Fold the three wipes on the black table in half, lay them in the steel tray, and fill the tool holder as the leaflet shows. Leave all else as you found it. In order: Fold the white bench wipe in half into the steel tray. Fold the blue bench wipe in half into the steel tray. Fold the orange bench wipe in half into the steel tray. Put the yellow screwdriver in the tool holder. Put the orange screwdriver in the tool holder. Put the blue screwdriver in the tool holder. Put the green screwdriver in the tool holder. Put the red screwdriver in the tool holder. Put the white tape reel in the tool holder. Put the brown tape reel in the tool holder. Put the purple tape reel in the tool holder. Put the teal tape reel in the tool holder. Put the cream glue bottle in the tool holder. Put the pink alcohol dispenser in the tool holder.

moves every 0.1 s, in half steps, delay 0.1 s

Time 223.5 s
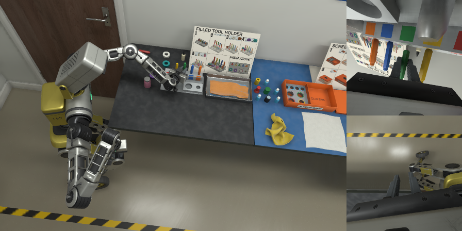C560 R450806365500600500401500488025e418783309 L540826523546531583412500548017e458778509

L500510500
L500510500
L500508500
L500508500
hold
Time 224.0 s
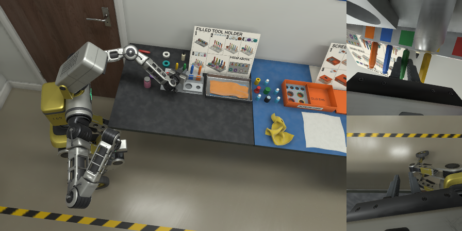C560 R450806365500600500401500488025e418783309 L540828524546531583412500548017e458779509

L499504498
hold
L500500500
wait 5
L500500500500500500515
L500500500500500500508
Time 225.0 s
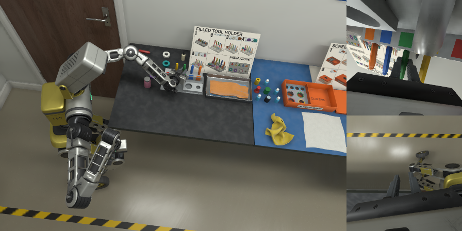C560 R450806365500600500401500488025e418783309 L540828523546531583412500548019e458780509

hold
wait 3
L500498497
L498496494
L493490488
L488486482
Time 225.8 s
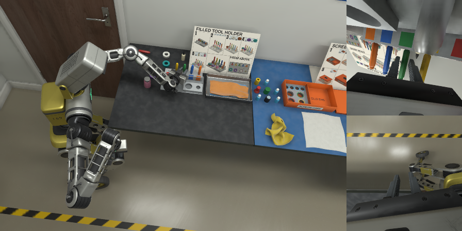C560 R450806365500600500401500488025e418783309 L540828523546531583412500548025e458779509

L485482478499498498500
L484478477496496498503
L477474480493492495500
L469470484490488490500
L464468490484484487500
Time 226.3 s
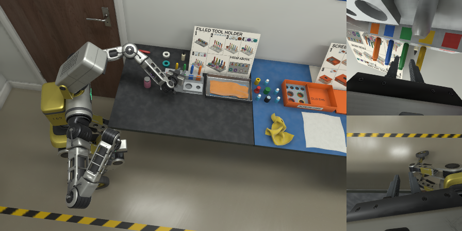C560 R450806365500600500401500488025e418783309 L535822517543533584410505544028e457773510

L461466493480480485500
L458468495479476483500
L458468498478476482500
L458474503478476482500
L460478504479476481500
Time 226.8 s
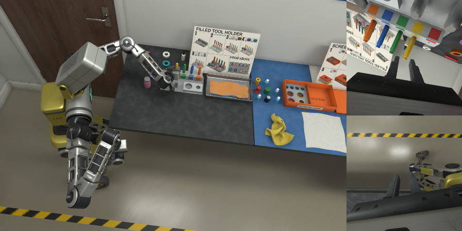C560 R450806365500600500401500488025e418783309 L523813515533544584406526523028e454766516

L462486507479476481500e484480525
L463492512478476482500e483474524
L463498514478476482500e480472523
L464500516478476482500e479476528
L464498516478476482500e478482530
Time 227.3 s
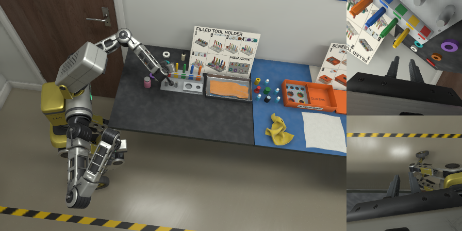C560 R450806365500600500401500488025e418783309 L513810518523556580411545494028e449760523

L464498516478476482500e475478530
L466500515478476482500e474482531
L466500515478476482500
L466500515478476482500
L466498515478476482500
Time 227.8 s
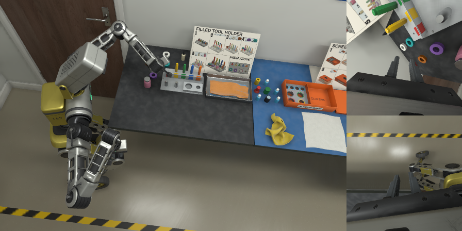C560 R450806365500600500401500488025e418783309 L503810522517569571425556464028e442757533

L466498515478476482500
L466498515478476482500
L467500514478476482500
L470500514479474483500
L476502514482472487500
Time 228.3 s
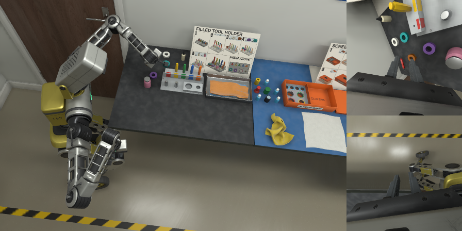C560 R450805365500600500401500488025e418783309 L493809526515580559447557437028e432758544

L478502515486470488500
L483504514487468490500
L486506514488466492500
L487508513489466493500
L487508513489466493500
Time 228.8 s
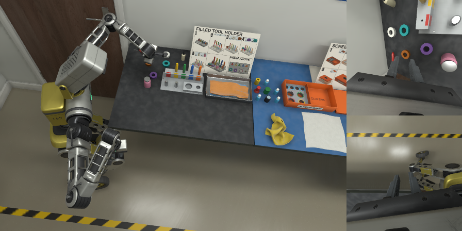C560 R450806365500600500401500488025e418783309 L488810530507586551475551418028e429760548

L487506513488466492500
L487506513490466490500
L487506513491464492500
L487506513489464493500e491502508
L487506513488466492500e485498510
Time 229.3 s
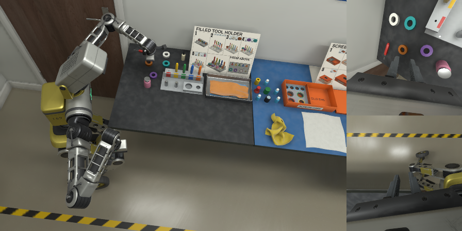C560 R450806365500600500401500488025e418783309 L485812533499590543508543410028e426762551

L489506512488466492500e484506513
L489506512489466493500e484508513
L489506512489466493500
L489506512488466492500
L490506510489468493500
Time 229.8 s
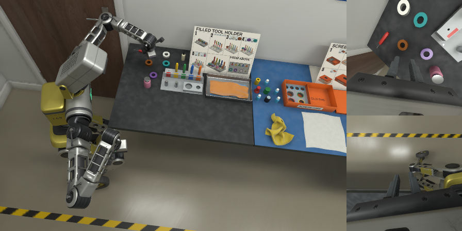C560 R450806365500600500401500488025e418783309 L481814537493595531541531414028e421764554

L494504505495480497500
hold
L500500500
hold
L500500503499498498500
L495502507495486497500
